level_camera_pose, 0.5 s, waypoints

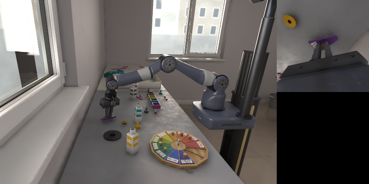R -172 485 978, -14 98 17, -80 -1 -59, 14. Base. Camera 531, 1 32 95, 100 -3 0
R457621494486598517420499441014 B500500500

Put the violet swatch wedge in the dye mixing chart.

R475607475494598520405500470000
